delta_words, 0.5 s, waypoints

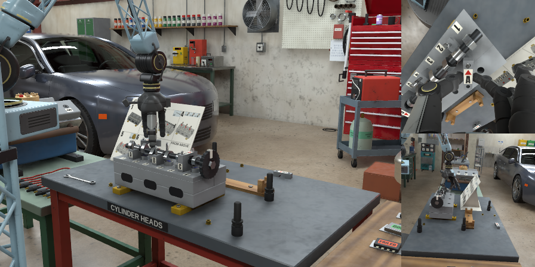R -169 349 1490, 0 100 0, -5 0 100, 14, tips 0 -20 175, 30 105 171, 0 17 177, -30 107 170. Camera 524, 0 21 98, 100 0 0

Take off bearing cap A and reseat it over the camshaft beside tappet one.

R up 18 close 14t500517493i500490505m500476489r500489506
